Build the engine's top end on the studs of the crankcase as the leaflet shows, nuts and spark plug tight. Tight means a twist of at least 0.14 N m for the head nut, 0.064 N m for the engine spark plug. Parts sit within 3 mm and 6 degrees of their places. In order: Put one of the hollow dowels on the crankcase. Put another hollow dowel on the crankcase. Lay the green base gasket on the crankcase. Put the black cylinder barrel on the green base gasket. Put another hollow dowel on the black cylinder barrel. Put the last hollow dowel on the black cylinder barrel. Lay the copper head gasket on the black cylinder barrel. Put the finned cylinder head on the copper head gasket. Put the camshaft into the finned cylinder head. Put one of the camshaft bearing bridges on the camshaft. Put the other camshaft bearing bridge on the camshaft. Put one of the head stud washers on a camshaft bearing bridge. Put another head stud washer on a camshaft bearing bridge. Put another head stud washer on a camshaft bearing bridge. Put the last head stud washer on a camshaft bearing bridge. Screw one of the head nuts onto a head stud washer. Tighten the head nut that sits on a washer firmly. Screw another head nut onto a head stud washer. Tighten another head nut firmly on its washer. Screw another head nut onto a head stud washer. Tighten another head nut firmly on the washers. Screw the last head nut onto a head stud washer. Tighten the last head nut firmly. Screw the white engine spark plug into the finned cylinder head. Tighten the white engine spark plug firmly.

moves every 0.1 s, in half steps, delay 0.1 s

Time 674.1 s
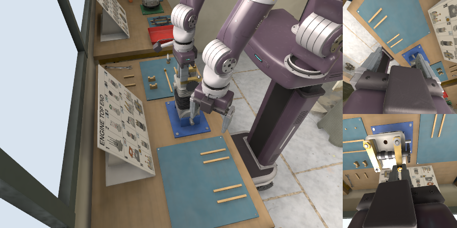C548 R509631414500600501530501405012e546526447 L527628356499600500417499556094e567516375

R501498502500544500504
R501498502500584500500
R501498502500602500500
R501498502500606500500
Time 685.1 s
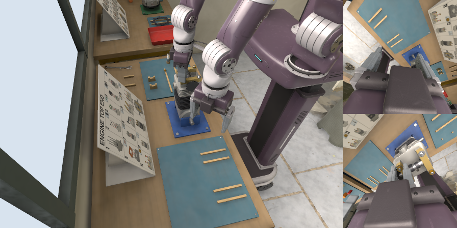C548 R509632414500600500516500599020e546526447 L527628356499600500417499556094e567516375

R501498502502394501500
R501498502500394500500
R501498502500394500500
R501498502500394500500
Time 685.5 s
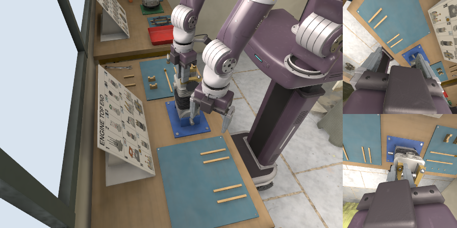C548 R509632414500600501439499580020e546526447 L527628356499600500417499556094e567516375

R501498502500394500500
R501498502500394500500
R501498502502392501500
R501498502502392501500
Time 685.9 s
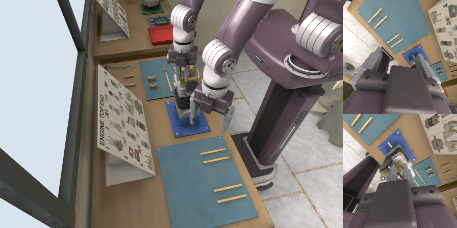C548 R509632414500600501401500512020e546526447 L527628356499600500417499556094e567516375

R501498502500394500500
R501500502500394500500
R501500502500394500500
R503498503500394500500
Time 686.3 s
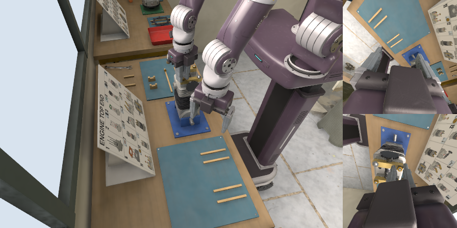C548 R509632414500600501423501436020e546526447 L527628356499600500417499556094e567516375

R503498503500394500500
R502498501500394500500
R502498501500394500500
R501498502500400500500
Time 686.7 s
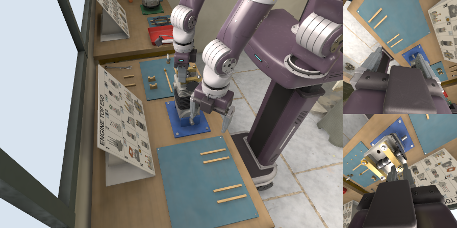C548 R509632414500600501493501400020e546526447 L527628356499600500417499556094e567516375

R501498502500438500500
hold
hold
R501498502498500499493
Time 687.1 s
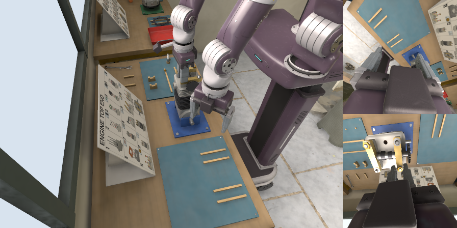C548 R509632414500600502530501405020e546526447 L527628356499600500417499556094e567516375

hold
R501498502499500502495
hold
R501498502500508500500
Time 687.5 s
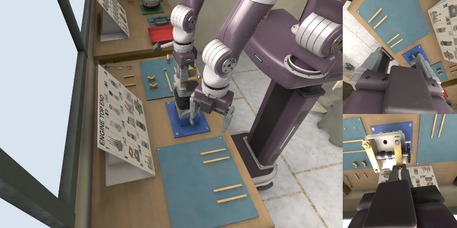C548 R509632414500600501530501405012e546526447 L527628356499600500417499556094e567516374

R503500503500546500500
R501500502500584500496
R501500502500602500500
R501500502500604500500
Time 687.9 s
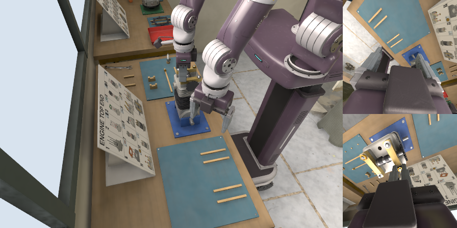C548 R509632414500600501488501401012e546526447 L527628356499600500417499556094e567516375

R501500502500606500500
R501500502500606500500
R501500502498604499500
R501500502498604499500
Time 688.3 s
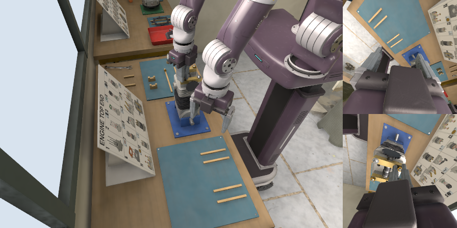C548 R509632414500600501421501439012e546526447 L527628356499600500417499556094e566516375

R501500502500604500500
R501500502500604500500
R501500502500606500500
R501500502500606500500
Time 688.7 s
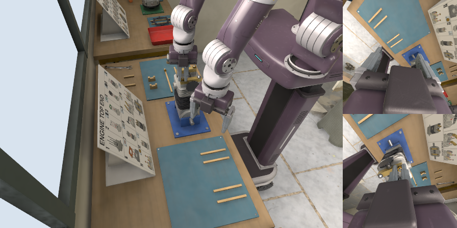C548 R509632414500600501401500513012e546526447 L527628356499600500417499556094e566516374

R501500502500604500500
R501500502500604500500
R501500502500604500500
R501500502499604502500
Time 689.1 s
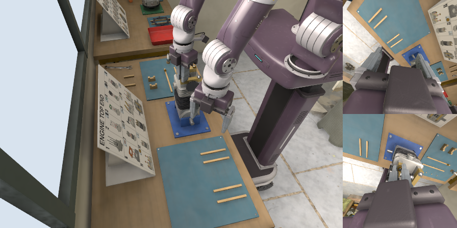C548 R509632414500600501440499580012e546526447 L527628356499600500417499556094e566516374

R501500502499606502500
R501500502498604499500
R501500502498604499500
R501500502500606500500
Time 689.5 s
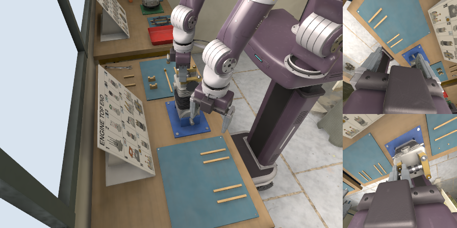C548 R509632414501600501515499599012e546526447 L527628356499600500417499556094e566516374

R501500504500606500500
R501500504499602502500
R501500504499590502500
R501500502500574500500
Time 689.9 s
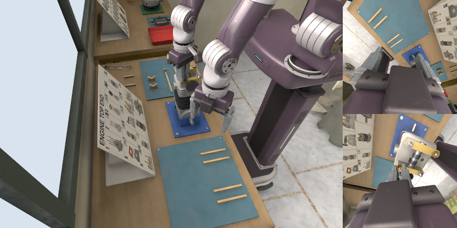C548 R509632414500600501579499561012e546526447 L527628356499600500417499556094e566516374

R501500502500558500500
R501500502500548500500
R501500502500544500500
R501500502500544500500
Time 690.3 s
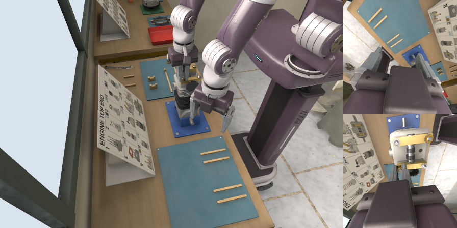C548 R509632414500600501597499524013e546526447 L527628356499600500417499556094e566516375

R501500502500542500504
R501498502499542502500
R501498502499542502500
R502498501500540500500
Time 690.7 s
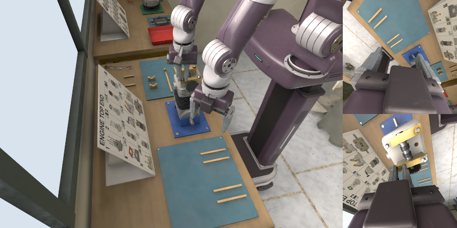C548 R509632414500600501600500493014e546526447 L527628356499600500417499556094e566516375

R502498501500524500500
R501498502500508500500
hold
hold
